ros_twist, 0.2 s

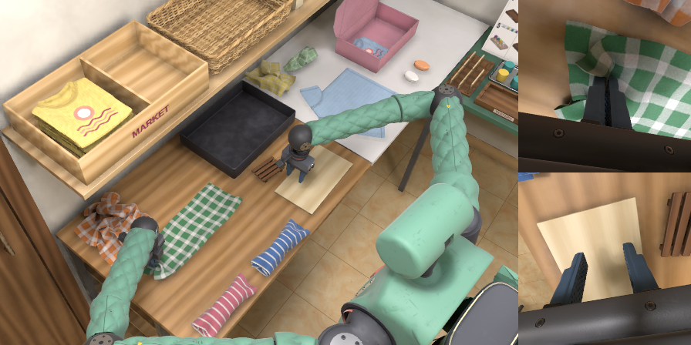R 639 -288 917, 0 0 -100, 100 9 0, 43. L 788 269 817, 0 0 -100, 28 -96 0, 3. Base. Camera -25 700 2474, 39 -46 -80, -73 -68 4

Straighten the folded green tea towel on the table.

right_twist: {linear: {x: 0.000, y: 0.000, z: 0.000}, angular: {x: 0.00, y: 0.00, z: 0.00}}
right_gripper: {position: 0.043}
left_twist: {linear: {x: 0.000, y: 0.013, z: -0.007}, angular: {x: 0.00, y: 0.00, z: 0.00}}
left_gripper: {position: 0.013}
cmd_vel: {linear: {x: 0.000, y: 0.000}, angular: {z: 0.00}}
